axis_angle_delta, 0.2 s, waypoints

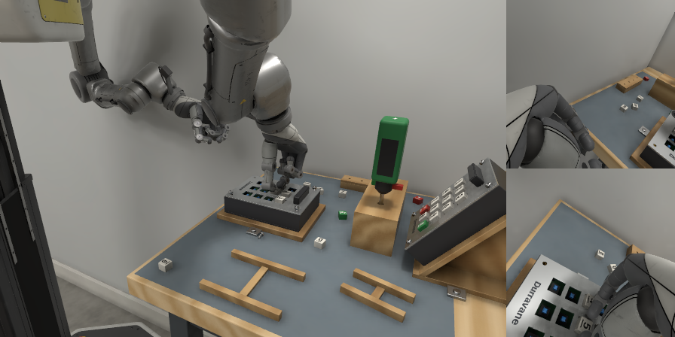R 510 -129 940, -11 -14 -98, 72 67 -18, 7, tips 17 33 122, 19 65 123, 7 48 70, -11 46 62. L 395 81 980, 22 -69 -69, -92 -38 9, 3, tips 17 -36 122, 18 -65 124, 7 -47 81, -11 -44 71. Base. Camera 361 -742 1230, 15 92 -36, 99 -16 1

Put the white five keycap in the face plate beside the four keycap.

right position: 0.0 0.0 0.0; gripper: 1.0; thumb: -0.1 -0.1 0.0; index: -0.1 0.4 0.1; middle: 0.0 0.0 0.1; ring: 0.0 0.0 0.0
left position: 0.0 0.1 0.0; rotation: -0.96 0.27 0.05 0.1; gripper: 0.4; thumb: 0.0 0.1 0.0; index: 0.0 0.0 0.0; middle: 0.0 0.0 0.0; ring: 0.0 0.0 0.1
base: 0.0 0.0 0.0
